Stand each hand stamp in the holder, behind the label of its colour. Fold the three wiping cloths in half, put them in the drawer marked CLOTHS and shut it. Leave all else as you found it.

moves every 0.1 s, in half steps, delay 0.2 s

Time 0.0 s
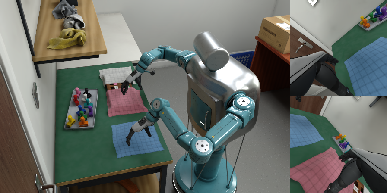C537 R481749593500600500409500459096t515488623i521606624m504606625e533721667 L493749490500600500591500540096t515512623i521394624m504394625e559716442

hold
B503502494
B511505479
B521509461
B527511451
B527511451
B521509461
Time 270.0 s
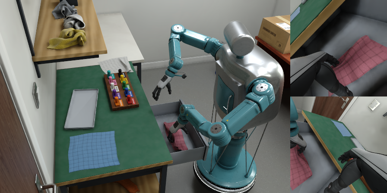C537 R529757592504600502415505447092t515493624i521600626m504601626e554689675 L554803547536593509590463523092t515506624i521400625m504400626e590733483

L502506502
L502508502
L500500500
Lm501499500
hold
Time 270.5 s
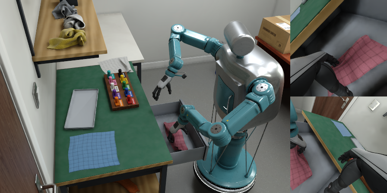C537 R529757592504600502415505447092t515493624i521600626m504601626e554689675 L554804547535593509590464523091t515506624i521400625m504401625e590734483

hold
hold
Lm500499500
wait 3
L496500500
L492500499
L490500499
L490500497
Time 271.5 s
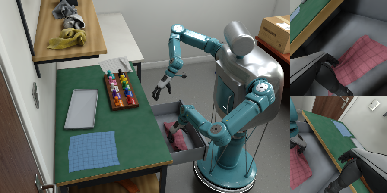C537 R529757592504600502415505447092t515493624i521600626m504601626e554689675 L554803547536593509590463523092t515506624i521400625m504400625e590734483

L490500497
L490500497
L490500497m499498499
L490502497
L490502497
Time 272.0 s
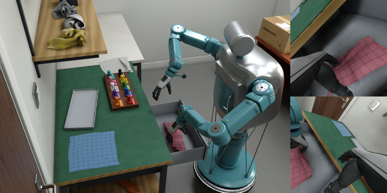C537 R529757592504600502415505447092t515493624i521600626m504601626e554689675 L551803546536593509590463523092t515506624i521400625m504400625e590733484

L490500499m500499500
hold
Lm500500501
hold
hold
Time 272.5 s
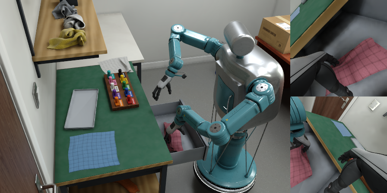C537 R529757592504600502415505447092t515493624i521600626m504601626e554689675 L549803546536593509590463523092t515506624i521400625m504399625e589733484

L500500498
L500498498m501500500
L500490500
L500482500
L500478500m500501500
L500478500t500496500i500502500m500503500
L498482500500502504500t500491500i500508500m500508500
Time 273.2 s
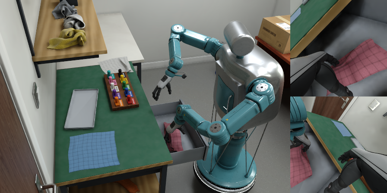C537 R529757592504600502415505447092t515493624i521600626m504601626e554689675 L549801546536593509590463523092t515506624i521400625m504399625e589732484

L498490498498502506500t500488500i500511500m500512500
L498496498499504508500t500488500i500511500m500512500
L498500498499504510500t500488500i500511500m500512500
L498502498499504512500t500489500i500511500m500512500
L498502498497502510500t500496500i500509500m500505500
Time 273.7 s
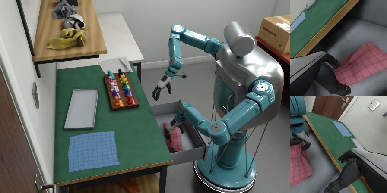C537 R529757592504600502415505447092t515493624i521600626m504601626e554689675 L548798545533594508592467521069t515495624i521411626m505411625e589731482

L498502498497502510500t500497500i500505500m500505500
L498502498499504510500t500501500i500501500m500501500
L498502496499504512500t501492499i500505499m500504499
L500502498499502512500t500499500i500501500m500501500e502498494
L500502498499502510500t500495500i500504500m500503500
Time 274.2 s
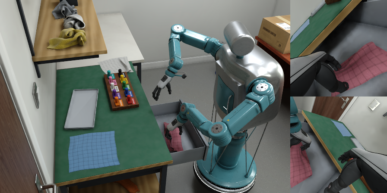C537 R529757592504600502415505447092t515493624i521600626m504601626e554689675 L547798545523597505595476519049t515486624i521422626m505422625e590731481

L498502496497504510500t500501500i500498500m499500500
L498502496497504510500
L498502498499502510500m500499500
L498502498499502512500
L498502498499504512500
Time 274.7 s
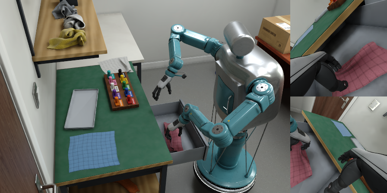C537 R529757592504600502415505447092t515493624i521600626m504601626e554689675 L546799544513599503598487516044t515482624i521424625m504424625e591731480

L498502498499504510500
L498502498497504510500
L498504498497502510500
L500508498499502508500
L500514498
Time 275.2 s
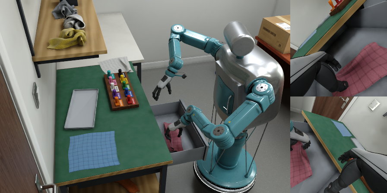C537 R529757592504600502415505447092t515493624i521600626m504601626e554689675 L545799543503600501599497514045t515483624i521423625m504423625e593733478

L502518500
L502522500
L502522500
L500520500
L500518500
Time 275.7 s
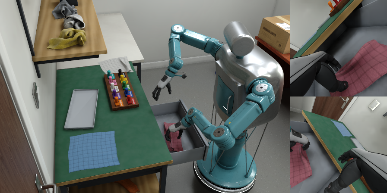C537 R529757592504600502415505447092t515493624i521600626m504601626e554689675 L545803543500600500599500513045t515483624i521423625m504423625e594735479

L500512500
hold
hold
L500502500
L500504500500500502500
L500508502
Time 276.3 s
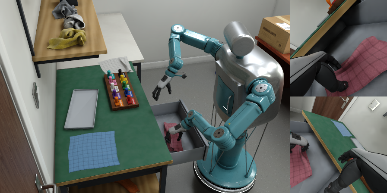C537 R529757592504600502415505447092t515493624i521600626m504601626e554689675 L545807543500600500599500513045t515483624i521423625m504423625e595737480

L502508502
L502508502
L500508500
L500508500
hold
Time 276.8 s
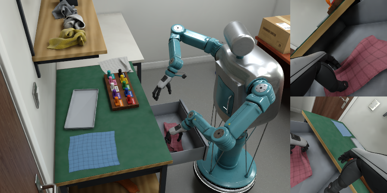C537 R529757592504600502415505447092t515493624i521600626m504601626e554689675 L545808543499600500599501513045t515483624i521423625m504423625e595738480

L502504498t501501501
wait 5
L502504500
hold
Lt501502500
hold
Lt501505500i500498500m500497500
Lt501505500
Lt501505500i500498500m500498500
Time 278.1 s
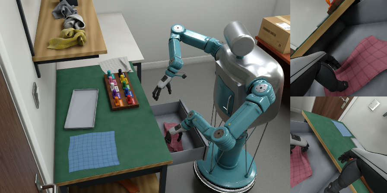C537 R529757592504600502415505447092t515493624i521600626m504601626e554689675 L545808543499600500599501513045t515483624i521423625m504423625e595738480

hold
Lt501506500i500497500m500498500
hold
Lm500498500
L500506498t500503500
Lt500504500i500497500m500497500
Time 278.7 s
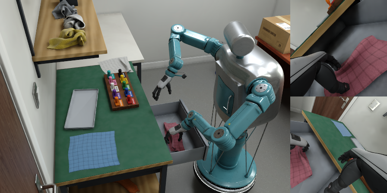C537 R529757592504600502415505447092t515493624i521600626m504601626e554689675 L545808543499600500599501513055t516490624i521419625m504419625e595738480

L502504498t500504500
hold
hold
Lt500504500i500497500m500497500
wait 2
Lt500501500
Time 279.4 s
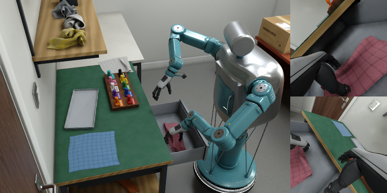C537 R529757592504600502415505447092t515493624i521600626m504601626e554689675 L545808543499600500599501513064t516494624i521415625m504416625e595738480

Lt499502500i500498500m500498500
hold
Lt500504500i500496500m500496500
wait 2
L502506500
hold
Lt500500501
hold
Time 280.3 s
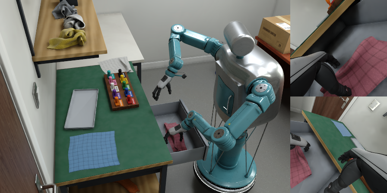C537 R529757592504600502415505447092t515493624i521600626m504601626e554689675 L545808543499600500599501513075t515499624i521409625m504409625e595738480

hold
Lt501499500
hold
L502504500498500504500
L502502500499500508500t501499499
L502502500499500508500
L502502498499498508500t501498500
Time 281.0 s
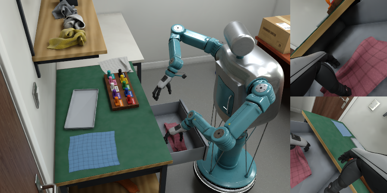C537 R529757592504600502415505447092t515493624i521600626m504601626e554689675 L545808543499600500599501513075t515499625i521409625m504409625e595738480

L502502498499500508500
L502502498498500506500t502497500
Lt502497500
L500504500t501497500
L500504500500500502500t501497501
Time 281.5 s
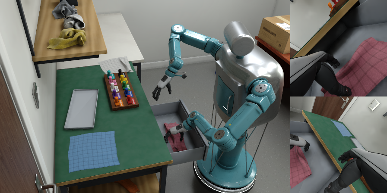C537 R529757592504600502415505447092t515493624i521600626m504601626e554689675 L546807543493600499599507513075t515499624i521409625m504409625e596739480

Lt501496501i500501500m500501500
hold
Lt500495500i500503500m500503500
Lt500495500i500503500m500501500
Lt500485500i500510500m500505500
Lt500496500i500503500m500502500
Li500502500m500502500
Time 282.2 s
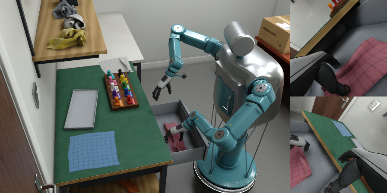C537 R529757592504600502415505447092t515493624i521600626m504601626e554689675 L546807543492600499599508513067t515494624i521412625m504411625e596740480

Lm500502500
Lt500499500i500503500m500503500
Lm500505500
Lt500493500i500505500m500502500
Lt500499500i500501500m500502500
L500506498t501494500i500504500m500502500
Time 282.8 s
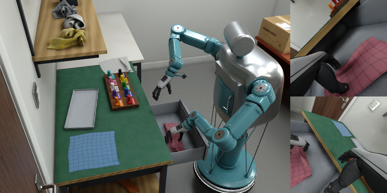C537 R529757592504600502415505447092t515493624i521600626m504601626e554689675 L546807543492600499599508513056t515488624i521418625m504417625e596740480

Lt501483498i500511499m500507499
Lt500498500i500502500m500504500
Lt501491499i500506499m500504499
Lt500509501i500495500m500499500
Lt500505501i500499500m500502500
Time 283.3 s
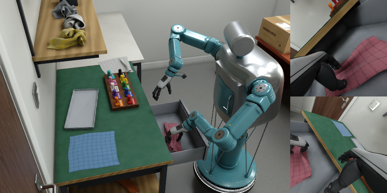C537 R529757592504600502415505447092t515493624i521600626m504601626e554689675 L546808543492600499599508513037t515476623i521427625m504423625e597740480

Lt500501501i500500501m500500501
Lt501494500i500506500m500502500
L502506500t501489498i500508499m500503499
Lt501487497i500509498m500505499
Lt501488497i499508498m500505499
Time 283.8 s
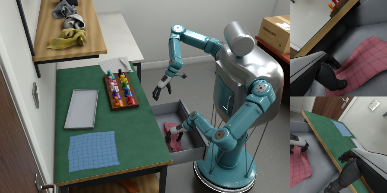C537 R529757592504600502415505447092t515493624i521600626m504601626e554689675 L546808543492600499599508513038t515478624i521427625m504424625e597740480

Lt500495500i500504500
Lt500501501i500500501m500502500
Lt499504502m500501501
Lm500501501
Lt500502501i500501500m500502500
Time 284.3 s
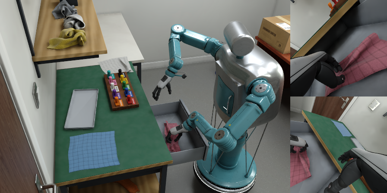C537 R529757592504600502415505447092t515493624i521600626m504601626e554689675 L546808543492600499599508513017t516464622i521436624m504430624e597740480

Lt500498500i500503500m500503500
Lt500499500
Lt500501500i500501500
Lt500502501
Lt500503501
Lt500503501i500499500
Lt500504501
hold
Li500499501
L500504500500500496500
L500504500502500494500t500504501
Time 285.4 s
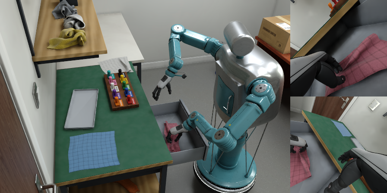C537 R529757592504600502415505447092t515493624i521600626m504601626e554689675 L546808543492600499599508513017t516466623i521437624m504433625e597740480

L498504500501500492500
L498504498501500492500
L500504500501500490500
L500504500501500492500
L500504500500500494500
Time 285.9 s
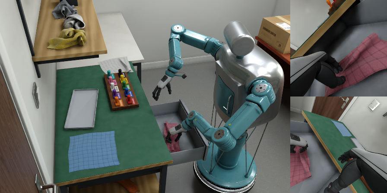C537 R529757592504600502415505447092t515493624i521600626m504601626e554689675 L545808543498600500599502513019t516468623i521436625m504433625e596739480

hold
L500506500m500499501
hold
Li500499500
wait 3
Lt500503500i500497500
Lt500505500i500495500m500498500
Lt500506501m500497501
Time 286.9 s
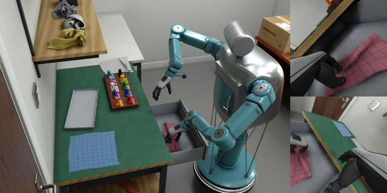C537 R529757592504600502415505447092t515493624i521600626m504601626e554689675 L545808543501600500599499513020t515470624i521436625m504433625e595738480

Li500495501
Lt500505501i500495501m500497501
Lt500507501i500493501m500493501
Lt500508500i500492501
Lm499493501
Lt500503500i501494501m499495501
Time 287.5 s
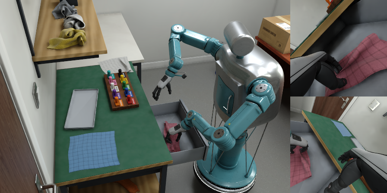C537 R529757592504600502415505447092t515493624i521600626m504601626e554689675 L545808543501600500599499513029t515476624i521431625m504432625e595738480

Lt500501500i501493500m499493501
hold
L502504498t500502500i500492500m500492501
Li500494500
L500506498t500504500i500493500m500492500
